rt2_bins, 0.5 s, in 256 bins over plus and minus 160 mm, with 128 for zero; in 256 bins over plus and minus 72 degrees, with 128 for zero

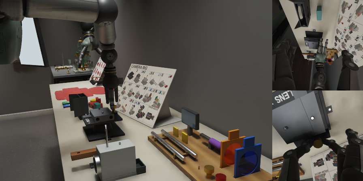R 481 119 95, -1 1 -100, 26 97 0, 18, tips 0 -19 143, 23 78 145, 0 18 146, -23 87 141. L 452 354 279, -1 -48 -88, 100 0 -1, 126, tips 0 76 145, 23 -74 147, 0 -74 147, -23 -74 147. Base. Camera 207 -991 406, 33 92 -21, 94 -35 -5

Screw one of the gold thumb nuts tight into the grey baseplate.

0 128 128 128 128 127 113 252 128 128 128 128 128 128 128 128 128 128 128 128 128 128 128 128 128 128 0 128 128 128 128 128 128 128 128 128 128 128 128 128 128 128
